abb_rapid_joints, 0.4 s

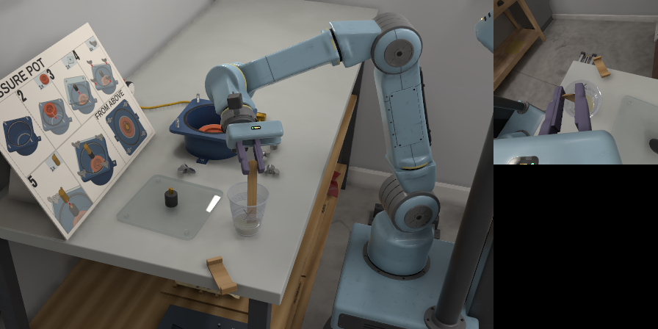R joints -25 10 -3 102 31 106 33, 368 311 141, -44 79 -43, 87 49 1, 17. Torso joints 256. Camera 132 1173 732, 22 -81 -55, -96 -29 3
MoveAbsJ [-25.0,10.2,-3.4,101.9,30.7,105.8,32.9], vmax, fine, tool0;
g_MoveTo 16.9;
Set_torso [255.6];

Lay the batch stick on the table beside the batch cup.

MoveAbsJ [-25.6,12.2,-3.1,99.2,31.5,105.1,34.3], vmax, fine, tool0;
g_MoveTo 0.5;
